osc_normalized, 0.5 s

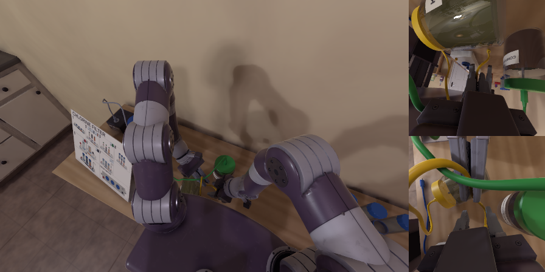R 233 94 108, 1 52 -85, 100 -1 1, 40. L 234 138 147, -21 -72 -66, 96 -28 1, 9. Base. Camera 8 32 827, 53 25 -81, 42 -91 0

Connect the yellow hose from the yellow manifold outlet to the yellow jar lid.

[0.017, -0.264, 0.219, 0.005, 0.005, -0.014, 0.14, 0.000, 0.002, 0.000, 0.000, 0.000, 0.000, 0.85, 0.000, 0.000, 0.000]
